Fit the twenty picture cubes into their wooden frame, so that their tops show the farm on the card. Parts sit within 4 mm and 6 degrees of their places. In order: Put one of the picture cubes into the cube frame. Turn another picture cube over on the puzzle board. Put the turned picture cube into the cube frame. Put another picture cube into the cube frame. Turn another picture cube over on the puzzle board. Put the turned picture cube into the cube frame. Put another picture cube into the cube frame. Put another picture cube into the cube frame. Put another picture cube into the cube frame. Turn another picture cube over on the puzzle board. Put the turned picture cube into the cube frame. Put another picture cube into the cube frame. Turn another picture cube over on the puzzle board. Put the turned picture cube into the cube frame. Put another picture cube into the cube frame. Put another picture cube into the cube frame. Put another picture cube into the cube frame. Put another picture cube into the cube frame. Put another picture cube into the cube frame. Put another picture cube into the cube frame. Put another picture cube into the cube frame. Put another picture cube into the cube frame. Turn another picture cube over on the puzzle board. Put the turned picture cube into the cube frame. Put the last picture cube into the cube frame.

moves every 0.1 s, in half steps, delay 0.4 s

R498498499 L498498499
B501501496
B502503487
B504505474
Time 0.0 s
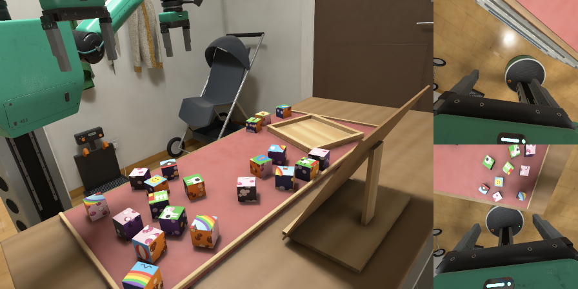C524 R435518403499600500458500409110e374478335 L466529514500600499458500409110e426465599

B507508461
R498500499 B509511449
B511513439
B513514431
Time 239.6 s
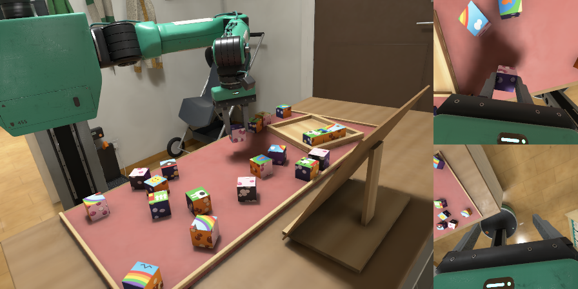C524 R376518345500600500412500453110e285484346 L507577445501600496403500476039e514517539

L501490487421502482500e396558613
L499490490436502486500e414546580
L498498494458502491500e442532547
L499528496478502496500
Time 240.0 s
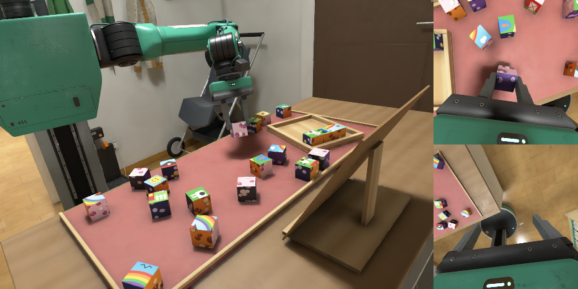C524 R376518346500600500412500453110e285484346 L509575442513585449403500476039e500526559

L498558499493500498509
L498564501498500501500
L497552505e513486488
L494536516e502484499
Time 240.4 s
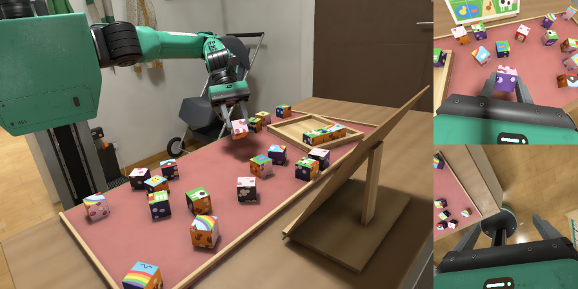C524 R376518345500600500412500453110e286484346 L509576440517568429403500477039e487533571

L492524525e489490511
L493520527e483496515
L494524524502500499512e487500512
L496518516
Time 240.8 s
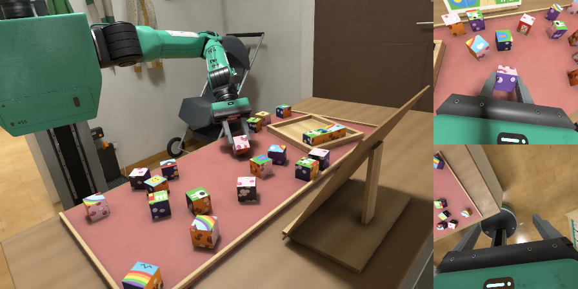C524 R376518345500600500412500453110e286484346 L509588441517568428403500477040e488530571

L498506507
hold
L498498501502500501500
L498496501513500503500
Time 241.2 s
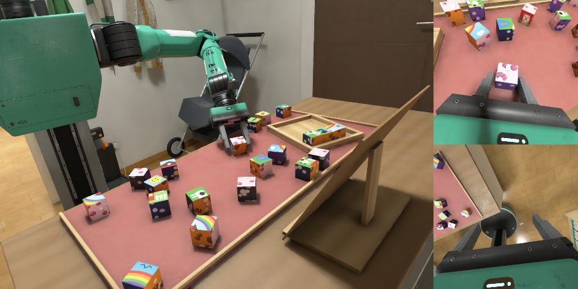C524 R376518345500600500412500453110e286484346 L508592446517568428403500477052e485530573

L500494500528500505500
L501492498551500511500
L501494496568498514500e603464393
L500492494577500516500
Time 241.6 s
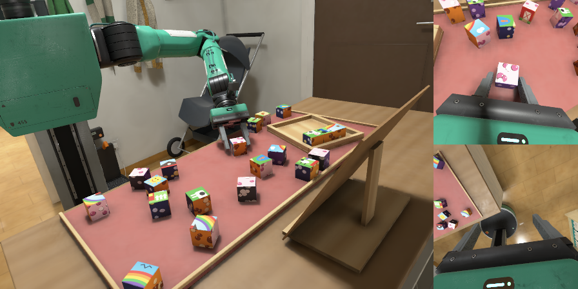C524 R376518346500600500412500453110e286484346 L508592446516570431403500477052e486529572

L501488496576500514500
L499488498563500512500
L498490501544500509500
L499494502522500504500
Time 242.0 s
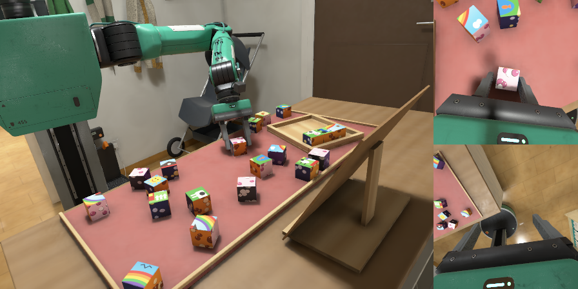C524 R376518345500600500412500453110e286484346 L508591445508594467403500477052e505522554

hold
hold
L498498501
L498494499
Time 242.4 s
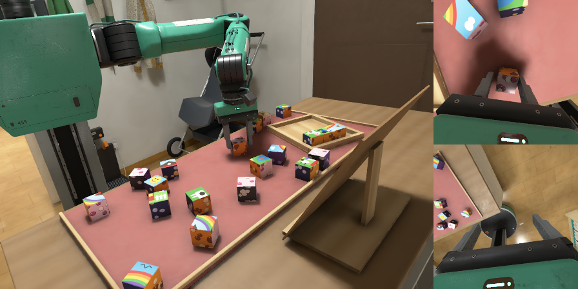C524 R376518345500600500412500453110e285484346 L508590444500600499403500478052e515517536

L498470501
L498448501500496500500
L497448503500486500500
L497462503502470499503
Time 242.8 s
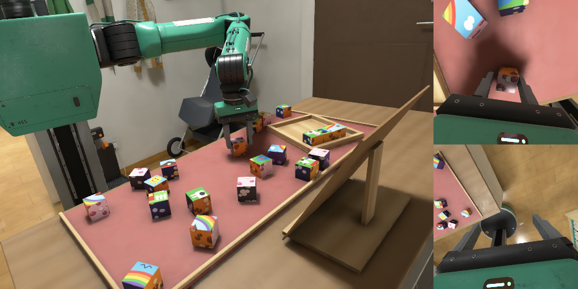C524 R376518345500600500412500453110e285484346 L508589444500600499403500478052e516517535

L498478501500444500500
L498490501499422498500
L497498503499412498500
L497498503500410500500
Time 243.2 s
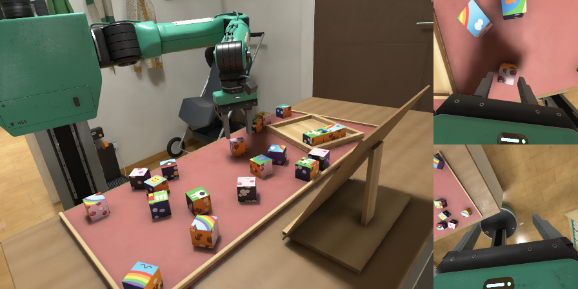C524 R376518346500600500412500453110e285484346 L508581445500600500405500468055e515516537

L496496501500410500500
L496496501499408498500
L496498501498408499500
L497498503498412499500
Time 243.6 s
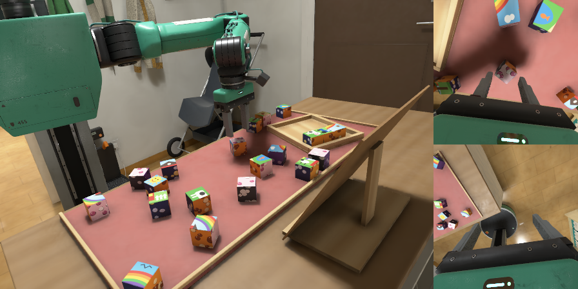C524 R376518345500600500412500453110e285484346 L508580445500600500440500420055e515516537

L497498503500432500500
L497498503500456500500
L498498501500478500500
hold
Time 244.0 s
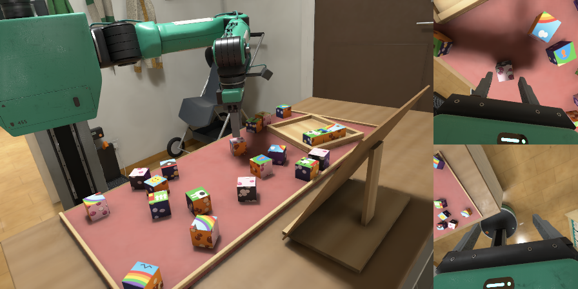C524 R376518345500600500412500453110e285484346 L508579445500600500502500400055e515516537

hold
hold
L496516501
L494534502
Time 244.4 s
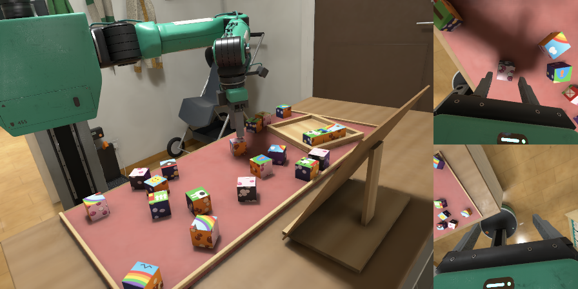C524 R376518345500600500412500453110e285484346 L508579445500600501522501403055e515516537

L497542503
L497538503
L498528501
L496514501498500501480
L498504501
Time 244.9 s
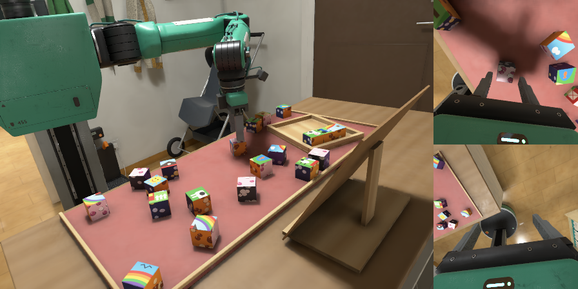C524 R376518345500600500412500453110e285484346 L507585445500600501522501402055e515517536

hold
hold
L498496501
L498480501
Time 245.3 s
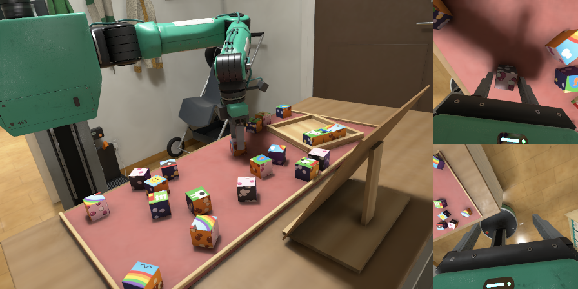C524 R376518345500600500412500453110e285484346 L507589445500600500522500402040e515517536

L498460501
L498440501
L498434501500498500500
L496448501499492511500
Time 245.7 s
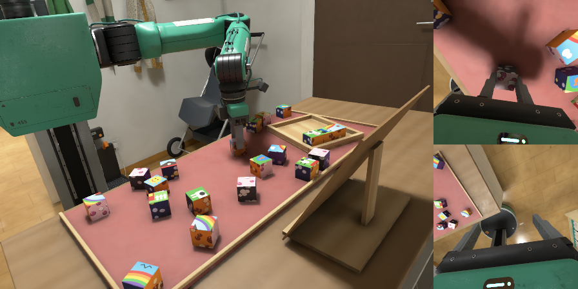C524 R376518345500600500412500453110e285484346 L507588445500600500522500402039e515517536

L494470500495482526500
L491488496484468548500
L488494493472456566500
L489496491464448572500
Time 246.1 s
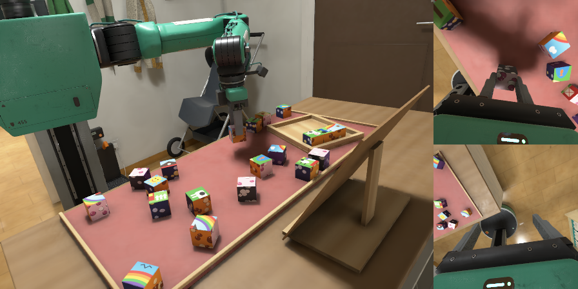C524 R376518345500600500412500453110e285484346 L507577445497600499524500403039e514516538

Re502500499 L493494489459448569500e461518562
L495492491465458553500e468518548
L498498492474472534500e477516531
L496530495486488516500
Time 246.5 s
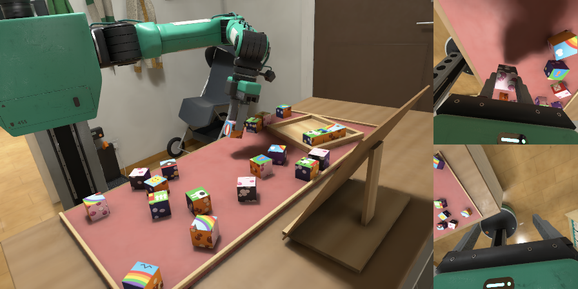C524 R376518345500600500412500453110e285484346 L505575443460589477551500414039e510518547

L498558499495496504509
L496564501
L497552505500500500500
L505536511
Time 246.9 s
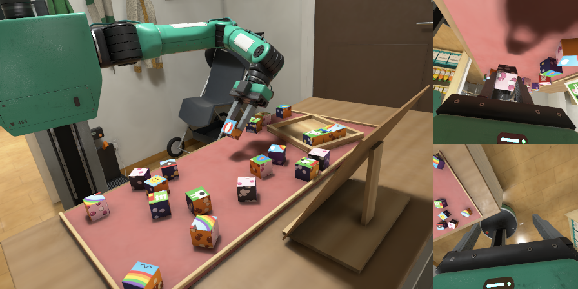C524 R376518346500600500412500453110e285484346 L505576442446568451568500427039e505521554

L515526517
L518522520
L515524519502500499512
L507516511
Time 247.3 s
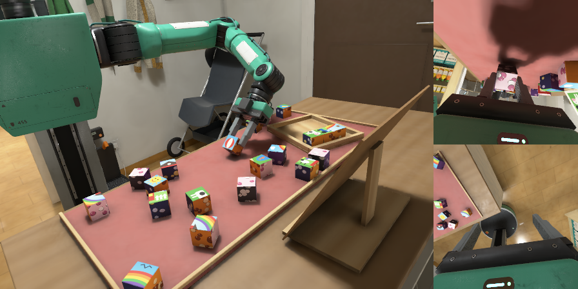C524 R376518345500600500412500453110e285484346 L506588443446568450568500427040e506520552

L501506504
hold
hold
hold
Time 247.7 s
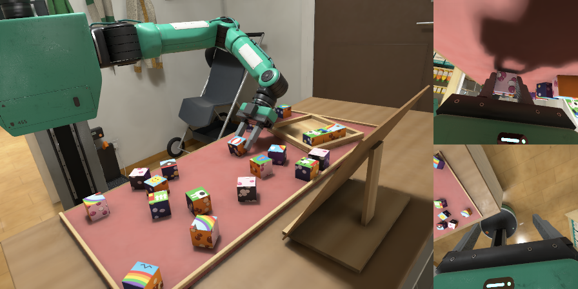C524 R376518345500600500412500453110e285484346 L509592445446568450568500427040e506520552

L496496501501500498500
L496494501509500489500
L496494499519500478500
L495492497535500461500
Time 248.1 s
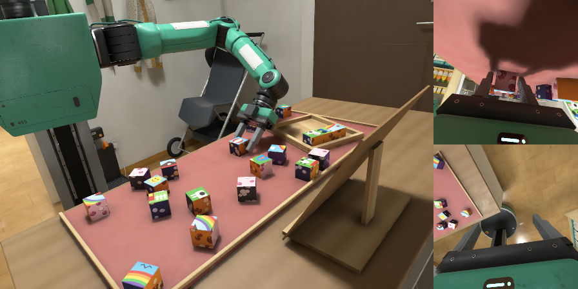C524 R376518345500600500412500453110e285484346 L510593446446568450568500427052e506520552

L495490497546500448500
L497488497552500440500
L499488496550500441500
L499488496541500452500
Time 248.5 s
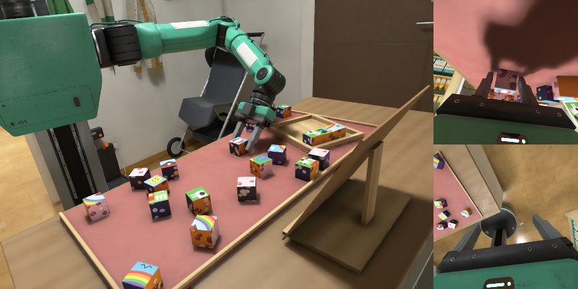C524 R376518346500600500412500453110e285484346 L509592445457582461568501427052e507519551

L499490498528500467500
L500494500516500481500
hold
hold
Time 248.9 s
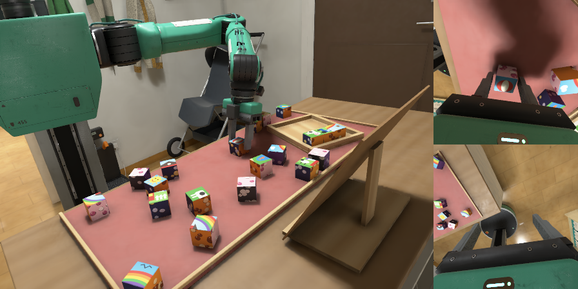C524 R376518345500600500412500453110e285484346 L508590444495600496568500427052e514517539

hold
L495498504
L493498504501500502483
hold
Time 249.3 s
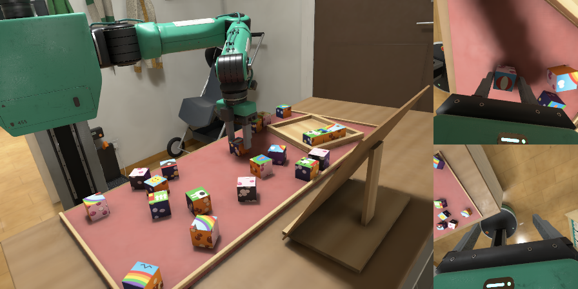C524 R376518346500600500412500453110e285484346 L508590444501600500568500427052e516517535

hold
hold
L498494501
L498478501
L498458501
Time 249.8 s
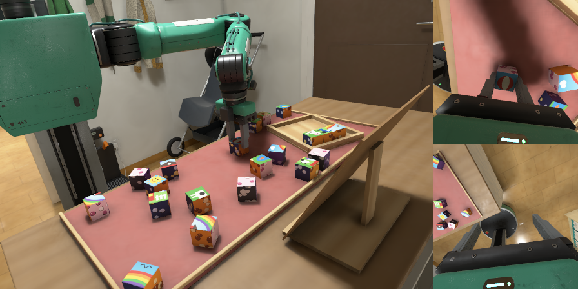C524 R376518345500600500412500453110e285484346 L508590445500600501568501427039e516517535

L498442501
L501436502
L518444503500504500500
L543460505500506500500
L582474511502510499500
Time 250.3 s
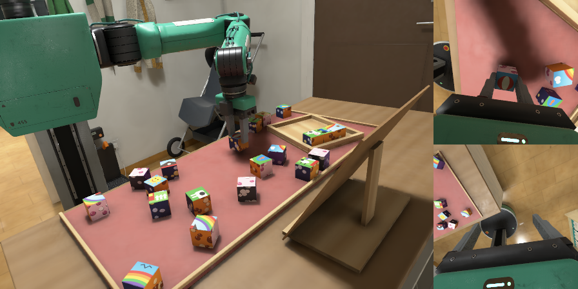C524 R376518345500600500412500453110e285484346 L508582445500600500568500427039e515517536

L613482512502514499500
L630490514500516500500
L633494515499516498500
L633496515499516498500
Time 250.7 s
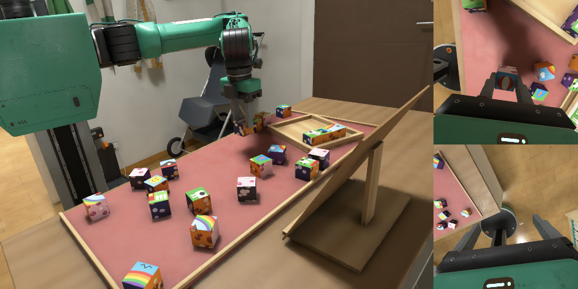C524 R376518345500600500412500453110e285484346 L520573446499600501564501423039e514516538

L633496515501516498500
Re500500500 L633498515501516498500e516490460
L630500514499516498500
L632500514499516498500
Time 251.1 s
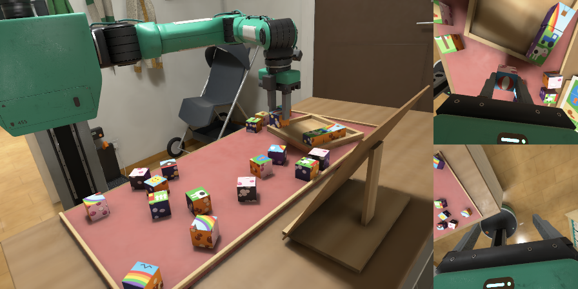C524 R376518345500600500412500453110e285484346 L545572449499600500556501417039e515516537

L626510515501516498500
L598510510501512498500
L564506507501508496500
L530500504
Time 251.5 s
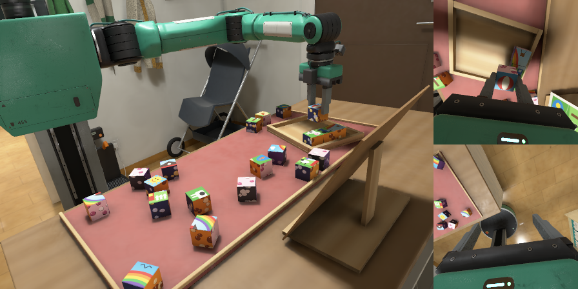C524 R376518346500600500412500453110e285484347 L576573453499600500544501410039e519514527

L507498502499502498500
hold
hold
L498516501
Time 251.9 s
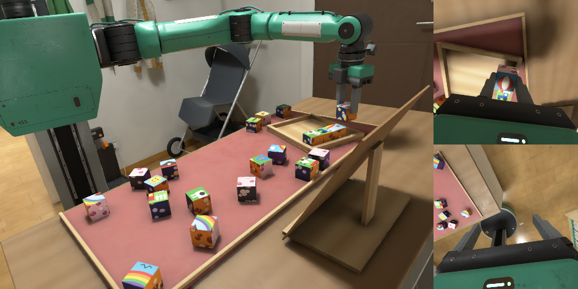C524 R376518345500600500412500453110e285484347 L588575454500600501540500408039e521514519

L498534499
L493538496
L486530494
L486520495
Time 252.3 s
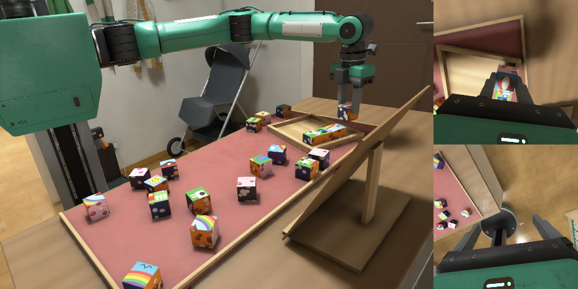C524 R376518345500600500412500453110e285484347 L588576454500600500540500408039e521514518

L493512498
L496514499
L496520499
Re504500499 L497520497e504498484
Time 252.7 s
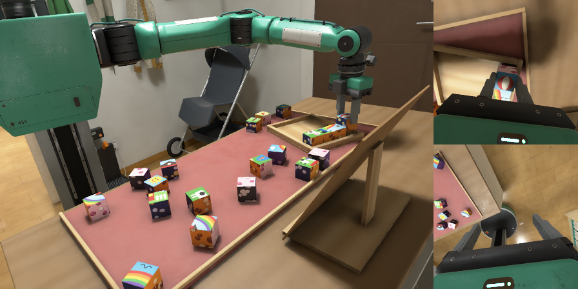C524 R376518345500600500412500453110e285484347 L587583453500600501540500408039e521516518

L498512492
hold
hold
hold
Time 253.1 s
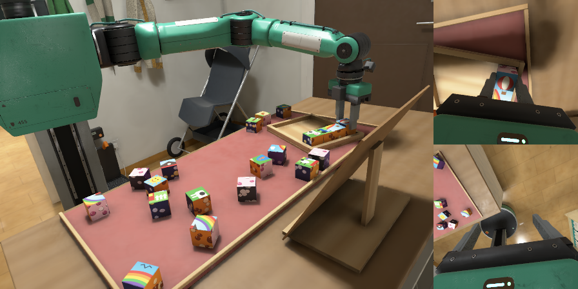C524 R376518345500600500412500453110e285484347 L587588453500600501540500408039e521516517

L498496501500500500500
hold
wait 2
L496498501500500500510
L496498501500500500507
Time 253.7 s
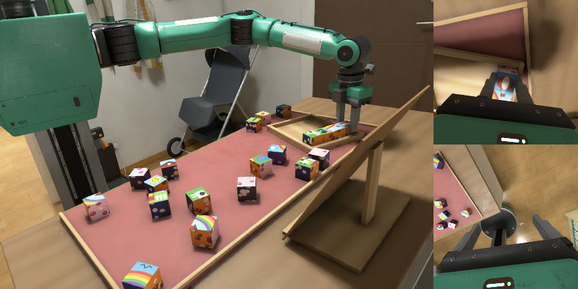C524 R376518345500600500412500453110e285484347 L587588453500600501540501408039e522516516

L498496501
L498478499
L497452497
L485446490
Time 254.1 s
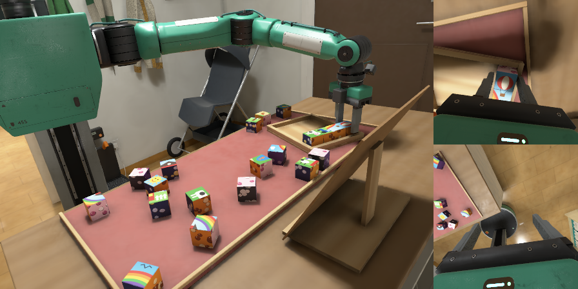C524 R376518345500600500412500453110e285484347 L587588453500600501540501408046e522516516

L465458478500500500508
L435472458500498500500
L406478439
L387484427498496501500
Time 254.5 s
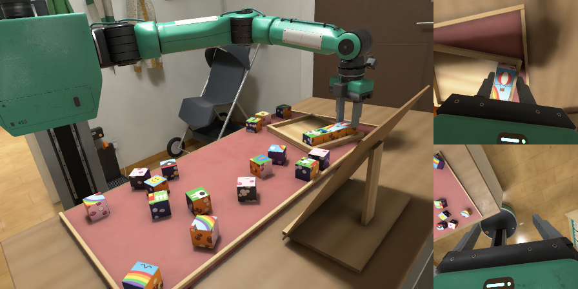C524 R376518346500600500412500453110e285484347 L585580451500600501540501408046e521515517

L382488426498496501500e501490487
L382494426500496500500
L382496425
L380500425500498500500
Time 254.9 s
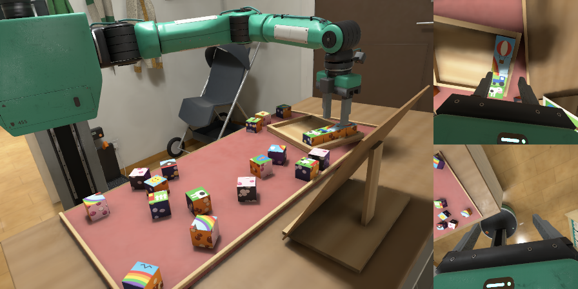C524 R376518345500600500412500453110e285484347 L569577440500600501541500409054e521514519

L382498425498496501500
L382496425e508492438
L382498425499496502500e507486426
L382498425
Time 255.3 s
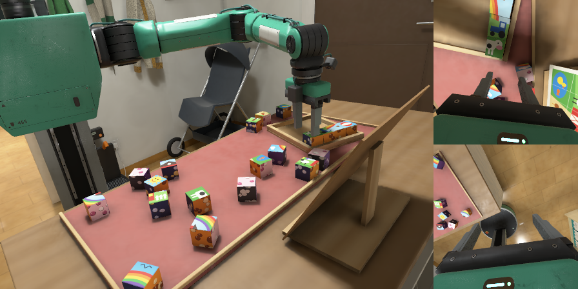C524 R376518345500600500412500453110e285484347 L542576422501600501543500410054e522513513

L382498425500496500500
L382498425
L384502426498496501500e491490401
L384508426
